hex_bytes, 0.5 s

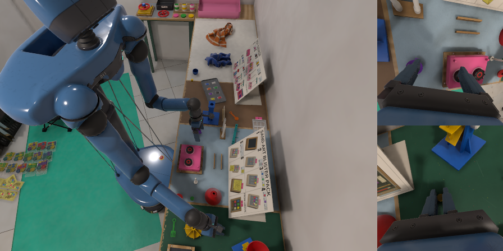R 132 1169 123, 62 77 -16, -25 0 -97, 17. L 37 1085 648, 15 96 -24, -26 -20 -94, 94. Base. Camera 1191, -2 84 55, 100 3 0

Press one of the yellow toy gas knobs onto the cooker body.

8CB6CF59E8717D5769FFF800800800800800800000800800800
